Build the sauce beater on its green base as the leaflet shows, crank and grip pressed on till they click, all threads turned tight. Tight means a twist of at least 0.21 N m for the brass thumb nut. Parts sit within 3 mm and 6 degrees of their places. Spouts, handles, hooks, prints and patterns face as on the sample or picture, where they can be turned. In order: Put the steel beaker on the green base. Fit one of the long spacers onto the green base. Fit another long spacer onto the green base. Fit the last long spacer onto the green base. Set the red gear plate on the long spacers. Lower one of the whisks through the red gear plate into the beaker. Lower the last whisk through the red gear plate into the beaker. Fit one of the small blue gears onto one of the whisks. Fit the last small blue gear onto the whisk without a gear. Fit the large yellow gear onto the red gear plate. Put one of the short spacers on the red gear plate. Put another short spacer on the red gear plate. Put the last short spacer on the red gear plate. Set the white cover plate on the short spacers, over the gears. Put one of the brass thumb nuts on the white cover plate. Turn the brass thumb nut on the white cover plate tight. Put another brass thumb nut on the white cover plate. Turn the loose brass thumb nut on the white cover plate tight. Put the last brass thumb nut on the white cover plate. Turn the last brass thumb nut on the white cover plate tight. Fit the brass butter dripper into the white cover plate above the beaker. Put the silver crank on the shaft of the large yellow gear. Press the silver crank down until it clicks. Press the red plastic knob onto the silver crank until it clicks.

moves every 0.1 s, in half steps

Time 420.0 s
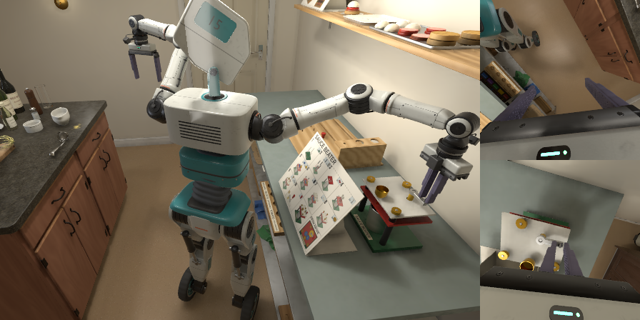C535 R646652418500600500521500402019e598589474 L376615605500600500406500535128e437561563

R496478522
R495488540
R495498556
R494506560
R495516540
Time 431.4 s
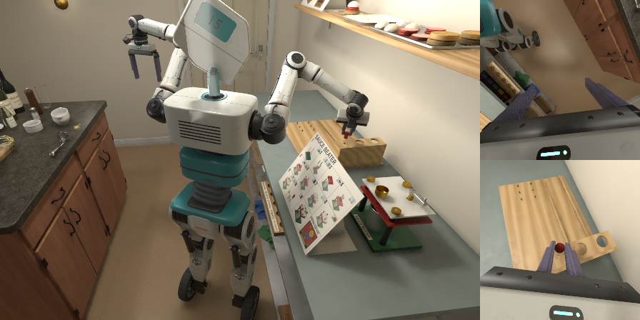C535 R627663546519582555594500467024e551577536 L376615605500600500406500535128e437561563

R513482395500522500500
R514482393498524500500
R512484392498524500500
R513484395500524500500e530480464
R514484393500522502500e535480459
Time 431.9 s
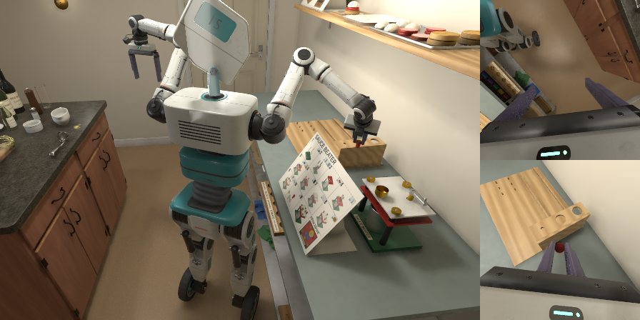C535 R630658516531581549585500447024e558572528 L376615605500600500406500535128e437561563

R512484390498522502500e535484461 L500500500
R512484392498524500500
R514484393498524500500
R514484393500524500500
R512484392500522500500
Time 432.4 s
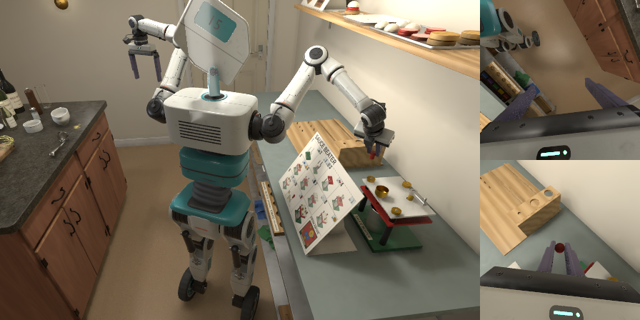C535 R634654486540582541571501429024e569568516 L376615605500600500406500535128e437561563

R512484390498522500500
R512482392498524500500
R512482392500524500500
R512484390500524500500
R512484390498524500500
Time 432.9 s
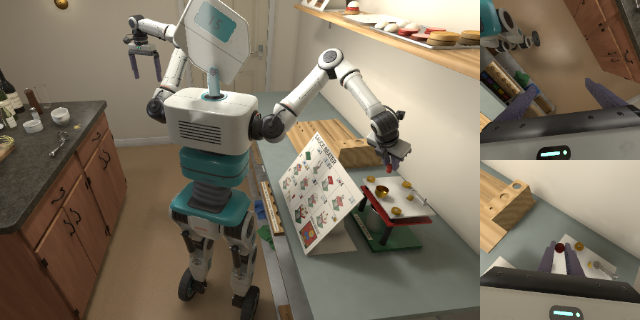C535 R637649455548582532554501416024e579568500 L376615605500600500406500535128e437561563

R512484392498524500500
R512484392498524500500
R512484392498524498500
R511484396500522498500
R509486406500520500500
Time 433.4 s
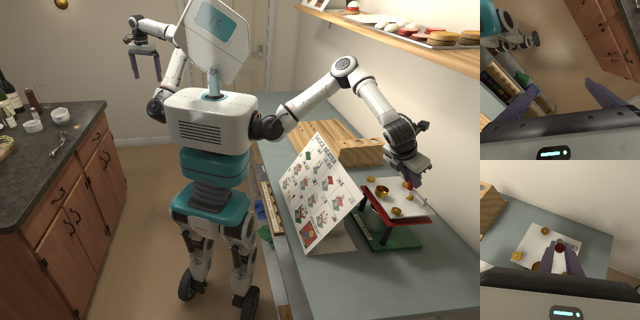C535 R640644426554582520534501406024e586571483 L376615605500600500406500535128e437561563

R506494436498514500500
R504500466498508500500
R502502486
R501500494
R500500498500502498500
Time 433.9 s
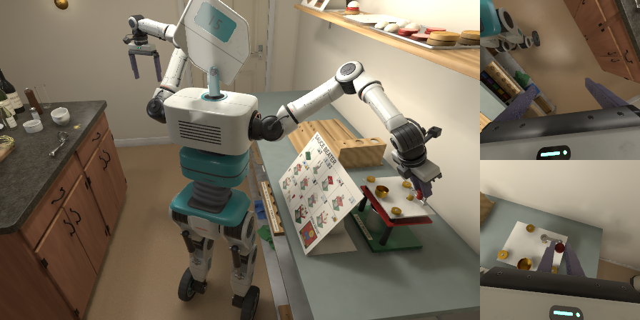C535 R641644416555582516527500404024e588572477 L376615605500600500406500535128e437561563

hold
R502500502500500500500
hold
hold
R512500504
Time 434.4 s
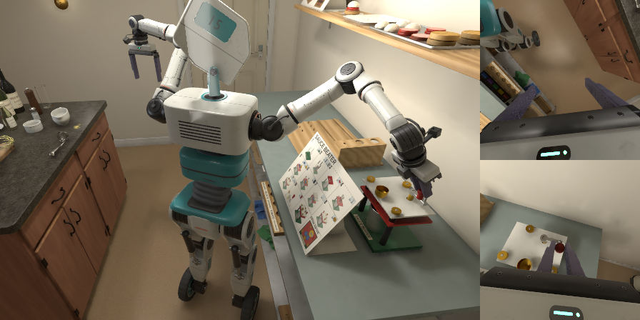C535 R641644416555582516527501404024e588572477 L376615605500600500406500535128e437561563

R523502508
R531506509
R533510509
R521512508
R508514501
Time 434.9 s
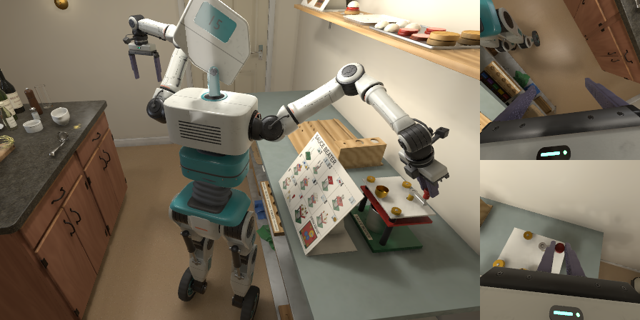C535 R648646418555582516527501404024e590574478 L376615605500600500406500535128e437561563

R500512500
R500512500
hold
hold
hold
hold
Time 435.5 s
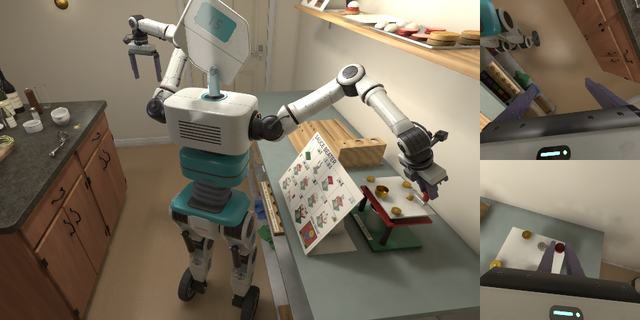C535 R648648418555582516527501404024e590575477 L376615605500600500406500535128e437561563

hold
R498502502
R498506502
R498508500
R498510498
R500510500
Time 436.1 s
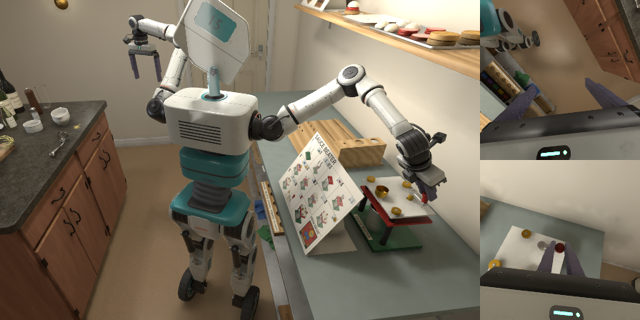C535 R648649418555582516527500404024e590575477 L376615605500600500406500535128e437561563

R500510500
R500514500
R500520500
R500524502
R500528502
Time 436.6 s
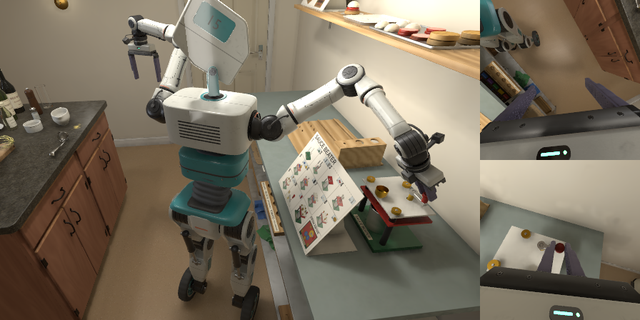C535 R648649418557581515527499404024e590575477 L376615605500600500406500535128e437561563

R500532502
R502504500500500502500
R502504500501500504500
hold
hold
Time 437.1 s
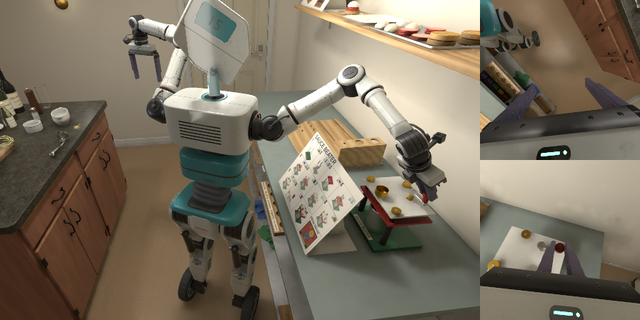C535 R648649418556581516527500404024e590575477 L376615605500600500406500535128e437561563

hold
hold
R498506500500500502500
R498508502499500504500
R498510502
R498514502
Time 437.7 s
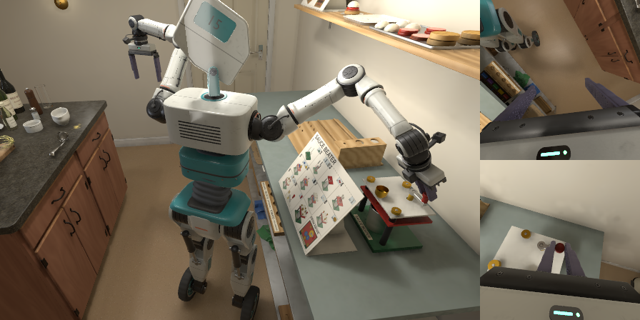C535 R648649418556582515526500404024e590575477 L376615605500600500406500535128e437561563

R498518502
R498522502
R496526501
R496530501
R496534501
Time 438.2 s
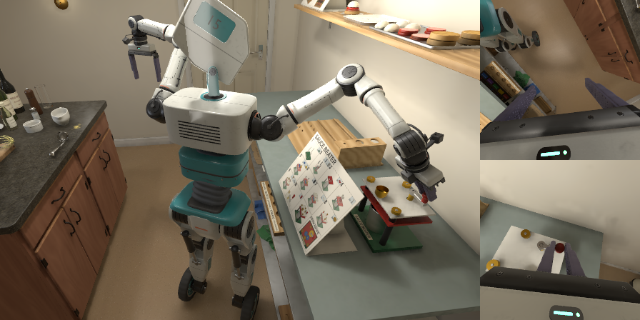C535 R648649418557581515527499404024e590575477 L376615605500600500406500535128e437561563

R496538501
R496544501
R496546501502500511500
R495548503
R495552505
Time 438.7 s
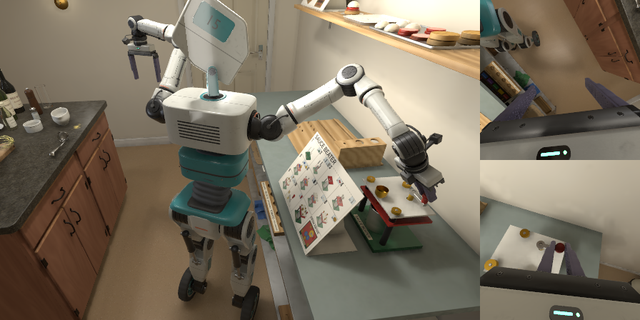C535 R648650417558580514527498404024e590575477 L375615605500600500406500535128e437561563

R495556505
R495558505
R495550505
R495552505
R495554505
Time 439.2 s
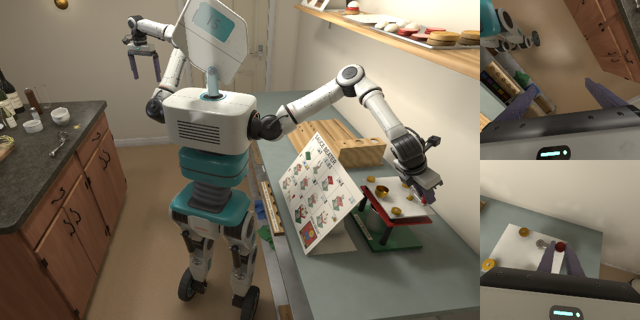C535 R647652417558580514526497404024e591576477 L375615605500600500406500535128e437561563

hold
hold
hold
R497538506
R497528506
R497518506
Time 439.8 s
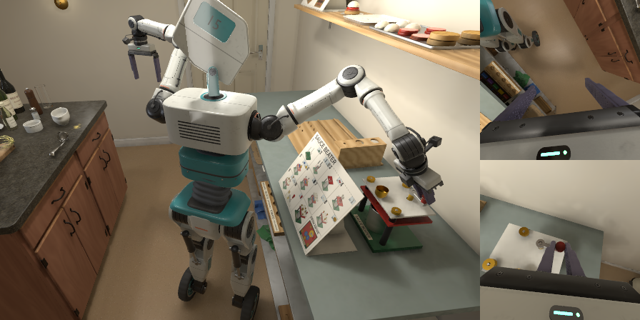C535 R647652417557581514526498404024e591576477 L376615605500600500406500535128e437561563

R497510506
R497508506
hold
hold
R500500500500500500500
hold
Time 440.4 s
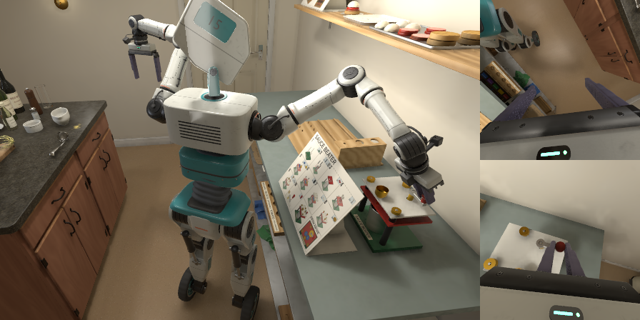C535 R647652418555582514526498404024e591576478 L376615605500600500406500535128e437561563

hold
hold
R500500500502500500512
hold
hold
hold
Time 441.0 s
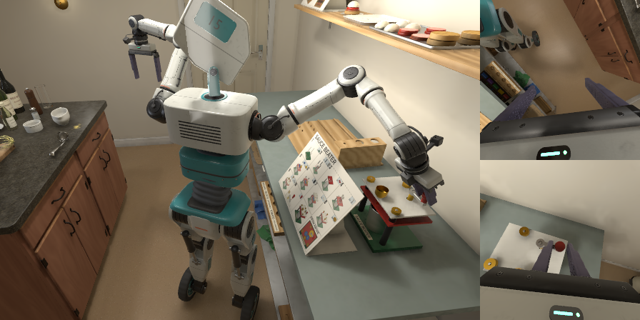C535 R647652417555582514526498404036e591576478 L376615605500600500406500535128e437561563

R500502500
R500502500500500500500
hold
hold
R500492502504500503500
R497480504
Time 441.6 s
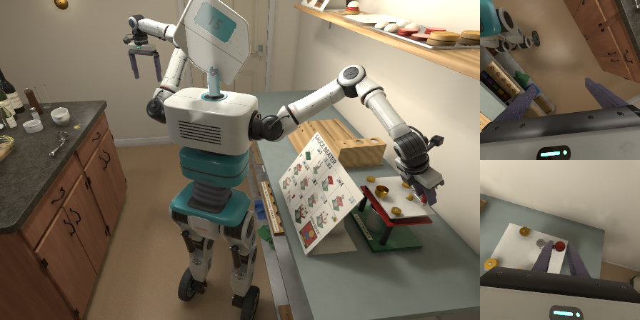C535 R647651418555582515526500404036e591576477 L376615605500600500406500535128e437561563

R490458500
R480438497
R461434493500498500500
R443436489
R436438485
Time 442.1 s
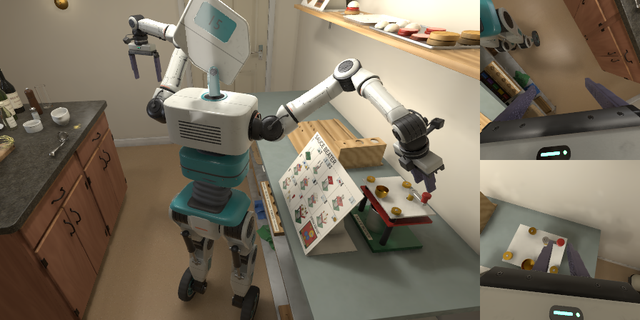C535 R639636416554582515527500404036e586570479 L376615605500600500406500535128e437561563

R435440487
R439444488
R443448489
R459462491
R475476494
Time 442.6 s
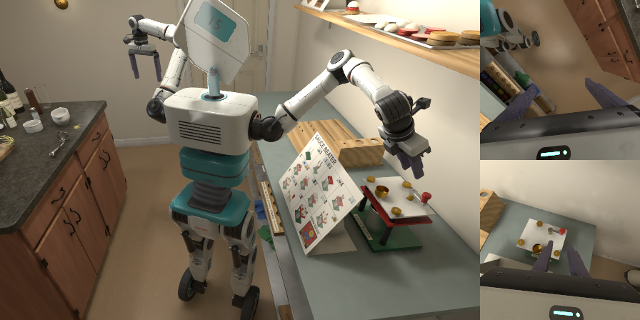C535 R623621413555582515527500404036e580563478 L376615605500600500406500535128e437561563

R490490498500500502500
R498498500
hold
hold
hold
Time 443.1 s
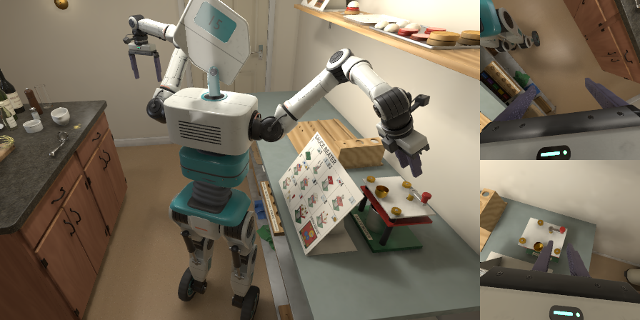C535 R621620413554583515527500404036e580563477 L376615605500600500406500535128e437561563

hold
hold
hold
hold
hold
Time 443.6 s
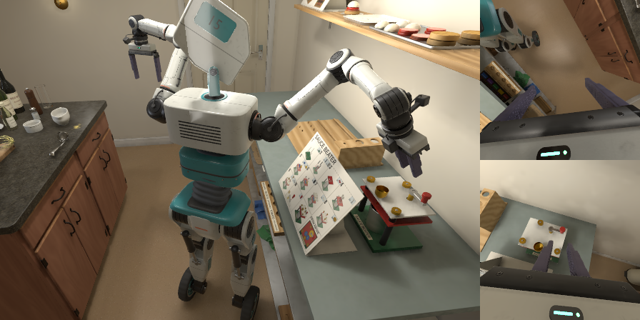C535 R622620413554583515527500404036e580563477 L376615605500600500406500535128e437561563

done
